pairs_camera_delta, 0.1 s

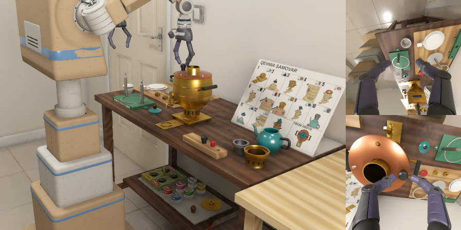R 45 -232 1688, -1 94 35, -66 -27 70, 31, tips 0 -24 146, 0 24 146. L -276 -368 2052, 12 98 13, 88 -16 45, 56, tips 0 37 146, 0 -36 147. Base. Camera 1392, 1 -94 -34

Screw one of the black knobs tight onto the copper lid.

R: position x=+0 y=+1 z=-1 rotation rx=+0.6 ry=-27.4 rz=-10.4 grip=+1 thumb thumb_x=+0 thumb_y=+0 thumb_z=+0 index index_x=+0 index_y=+0 index_z=+0 | L: grip=+1 thumb thumb_x=+0 thumb_y=+0 thumb_z=+0 index index_x=+0 index_y=+0 index_z=+0 | base forward=+0 left=+0 turn_left=+0.0
